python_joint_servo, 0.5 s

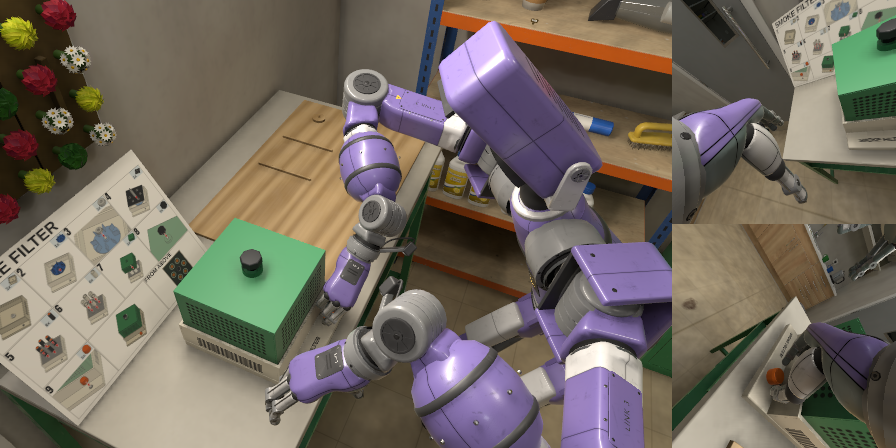R joints 131 34 -109 130 45 -56 42, 452 6 51, 34 -15 -93, 43 90 1, 23, tips 15 20 124, 15 74 126, 6 44 74, -10 40 66. L joints 122 67 -67 120 73 -87 50, 504 253 202, 0 0 -100, -100 0 0, 96, tips 15 12 123, 21 -106 124, 4 -106 125, -13 -107 122. Torso joints 363. Base. Camera 536 566 882, -11 -69 -72, -99 11 4
right.servo_j([2.281, 0.598, -1.895, 2.275, 0.778, -0.981, 0.731])
right.gripper.move(0.023)
right.move_thumb(0.015, 0.020, 0.124)
right.move_index(0.015, 0.074, 0.126)
right.move_middle(0.006, 0.044, 0.074)
right.move_ring(-0.010, 0.040, 0.066)
left.servo_j([2.136, 1.178, -1.170, 2.092, 1.283, -1.525, 0.874])
left.gripper.move(0.096)
left.move_thumb(0.015, 0.012, 0.123)
left.move_index(0.021, -0.106, 0.124)
left.move_middle(0.004, -0.106, 0.125)
left.move_ring(-0.013, -0.107, 0.122)
torso.move(0.363)
base.move(0.000, 0.000, 0.000)

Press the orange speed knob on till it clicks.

right.servo_j([2.301, 0.521, -1.885, 2.208, 0.819, -0.975, 0.738])
right.gripper.move(0.024)
right.move_thumb(0.014, 0.020, 0.124)
right.move_index(0.015, 0.073, 0.126)
right.move_ring(-0.010, 0.041, 0.065)
left.servo_j([2.135, 1.177, -1.171, 2.092, 1.282, -1.525, 0.875])
